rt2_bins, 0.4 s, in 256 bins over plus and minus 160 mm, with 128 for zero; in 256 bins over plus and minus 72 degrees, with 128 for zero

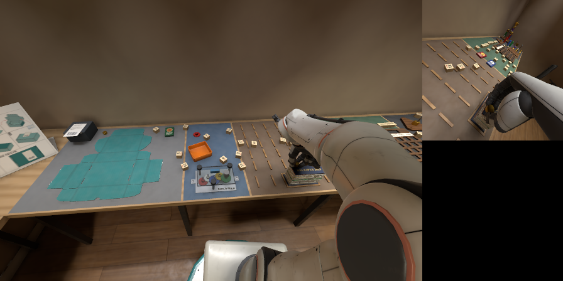R 468 -207 877, 2 1 -100, 28 -96 0, 15, tips 21 47 177, 34 84 177, 9 83 177, -14 58 85, -30 58 76. Base. Camera 22 159 1433, 72 2 -69, 3 -100 0

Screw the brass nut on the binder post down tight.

0 128 128 128 128 128 49 255 128 128 128 128 128 128 128 128 128 128 128 127 128 129 126 128 128 128
